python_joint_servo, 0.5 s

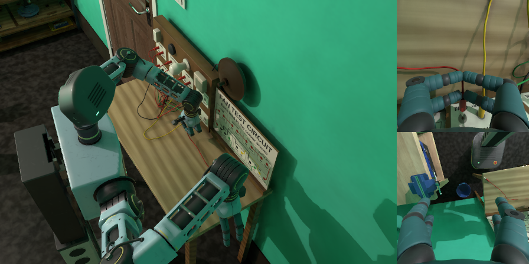R joints 23 126 4 117 -46 99 114, 315 -355 436, 0 0 -100, 0 100 0, 112, tips 19 -66 131, 19 66 131, -19 66 131, -19 -66 131. L joints 76 49 -100 95 71 -77 -31, 474 271 48, 1 18 -98, -15 97 18, 0, tips 19 5 108, 19 -6 109, -19 -9 108, -19 9 109. Torso joints 743. Base. Camera 52 -763 1382, 26 58 -77, 92 -39 2
right.servo_j([0.401, 2.199, 0.071, 2.038, -0.808, 1.722, 1.989])
right.gripper.move(0.112)
right.move_thumb(0.019, -0.066, 0.131)
right.move_index(0.019, 0.066, 0.131)
right.move_middle(-0.019, 0.066, 0.131)
right.move_ring(-0.019, -0.066, 0.131)
left.servo_j([1.318, 0.860, -1.752, 1.654, 1.236, -1.349, -0.533])
left.gripper.move(0.000)
left.move_thumb(0.019, 0.005, 0.108)
left.move_index(0.019, -0.006, 0.109)
left.move_middle(-0.019, -0.009, 0.108)
left.move_ring(-0.019, 0.009, 0.109)
torso.move(0.743)
base.move(0.000, 0.000, 0.000)

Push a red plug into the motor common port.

left.servo_j([1.314, 0.821, -1.737, 1.567, 1.252, -1.340, -0.565])
left.move_thumb(0.019, 0.003, 0.107)
left.move_index(0.019, -0.003, 0.106)
left.move_middle(-0.019, -0.005, 0.106)
left.move_ring(-0.019, 0.005, 0.106)
